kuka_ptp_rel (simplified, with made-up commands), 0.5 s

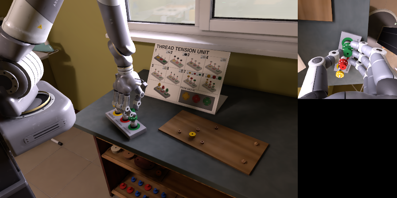R joints 39 33 42 137 -61 32 -146, 421 0 880, 0 0 -100, -100 -9 0, 23, tips 0 -23 175, 30 17 176, 0 23 178, -30 18 176. Torso joints 800. Camera -31 -678 1406, 54 66 -51, 74 -67 -9

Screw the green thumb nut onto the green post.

PTP_REL {A1 -1.63, A2 1.04, A3 -1.85, A4 -0.10, A5 -1.66, A6 -1.19, A7 2.13}
GRIP(8.7)
